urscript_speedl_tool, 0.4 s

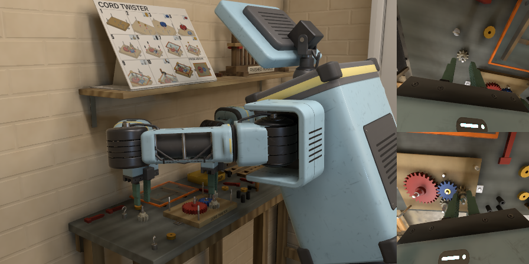R 45 480 1318, 0 100 0, 38 0 93, 18. L -185 472 1208, 0 100 0, 63 0 78, 31. Base. Camera 540, 0 21 98, 100 1 0

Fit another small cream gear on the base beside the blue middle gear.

speedl(in_tool([0.006, -0.001, -0.005, 0.00, 0.01, 0.13]), a=5) # right
rq_move(255) # right
speedl(in_tool([0.000, 0.000, 0.000, 0.00, 0.00, 0.00]), a=5) # left
rq_move(183) # left
set_base([0.000, 0.000, 0.000])
